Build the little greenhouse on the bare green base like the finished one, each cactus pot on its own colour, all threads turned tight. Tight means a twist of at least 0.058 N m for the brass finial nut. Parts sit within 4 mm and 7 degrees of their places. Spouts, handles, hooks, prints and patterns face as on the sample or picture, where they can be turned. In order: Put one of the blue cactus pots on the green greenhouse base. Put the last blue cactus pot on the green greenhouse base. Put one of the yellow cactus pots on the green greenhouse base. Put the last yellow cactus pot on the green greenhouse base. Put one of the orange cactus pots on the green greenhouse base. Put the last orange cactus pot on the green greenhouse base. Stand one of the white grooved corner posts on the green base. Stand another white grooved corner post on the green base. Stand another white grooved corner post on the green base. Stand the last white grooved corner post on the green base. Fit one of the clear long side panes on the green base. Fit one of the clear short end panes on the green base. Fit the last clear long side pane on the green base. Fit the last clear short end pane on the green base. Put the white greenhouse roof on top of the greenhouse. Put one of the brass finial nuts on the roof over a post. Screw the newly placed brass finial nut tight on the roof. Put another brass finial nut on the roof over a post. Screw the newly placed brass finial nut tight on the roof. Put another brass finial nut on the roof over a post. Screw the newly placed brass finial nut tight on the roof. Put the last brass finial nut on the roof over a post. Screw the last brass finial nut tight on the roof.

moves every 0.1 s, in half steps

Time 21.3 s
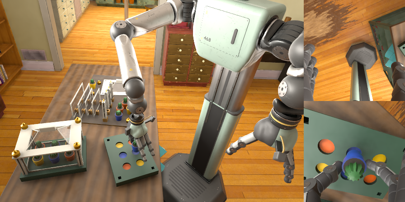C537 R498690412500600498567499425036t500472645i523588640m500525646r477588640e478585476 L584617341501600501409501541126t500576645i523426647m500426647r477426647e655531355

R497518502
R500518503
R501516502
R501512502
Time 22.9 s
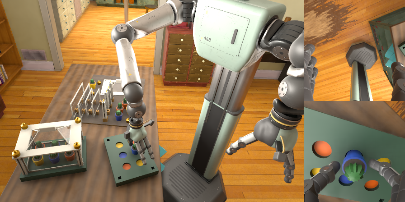C537 R498695412501600498567498426049t500466645i523591639m500532647r477591639e479588476 L584617341501600501409501541126t500576645i523426647m500426647r477426647e655531355

Ri500508494r500508494
R500490503i500507494r500507494
R500476503i500504496r500504496
R498454504i500504496r500504496
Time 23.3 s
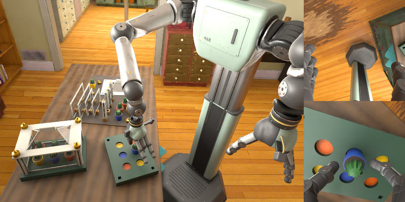C537 R498692412501600498567498426053t500464645i523598634m500535646r477598634e478586476 L584617341501600501409501541126t500576645i523426647m500426647r477426647e655531355

R497430510i500504496r500504496
R489428529500498500500i500507494r500507494
R476446560500494500500e467460552
R464468584501492502500i500504496r500504496
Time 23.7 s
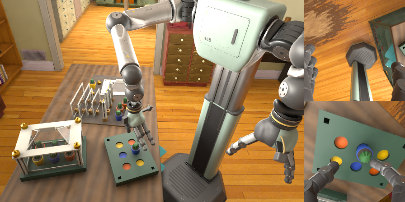C537 R494679421500600497569498428054t500464645i523602630m500535646r477602630e472578484 L585617341501600501409501541126t500576645i523426647m500426647r477426647e655531355

R458482592500492500500
R459492593502494499500
R459496593502494499500
R461502592501492502500
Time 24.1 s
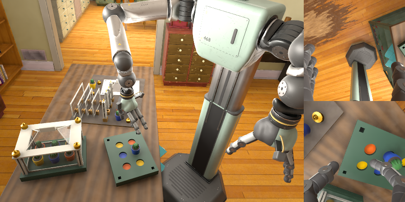C537 R485677440500600498573498431054t500464645i523602629m500535646r477602629e466575504 L584617341501600501409501541126t500576645i523426647m500426647r477426647e655531355

R459506593501492502500e488488585
R459508593500494500500
R461508589500494500500
R465512581500494500500
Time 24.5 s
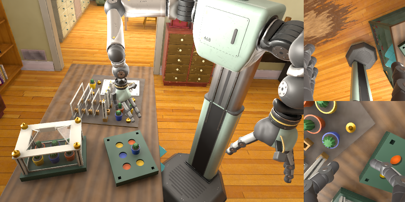C537 R477679458499600498576499435054t500464645i523602629m500535646r477602629e464573524 L584617341501600501409501541126t500576645i523426647m500426647r477426647e655531355

R469514570500494500500
R475516558501494502500
R482516545
R488516530500498500500
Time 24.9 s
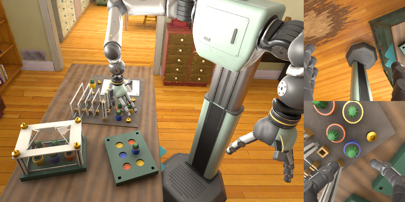C537 R470683471499600498578500438054t500464645i523602629m500535646r477602629e466574536 L584617342501600501409501541126t500576645i523426647m500426647r477426647e655531355

R496514514
R501510504
R501504502
hold
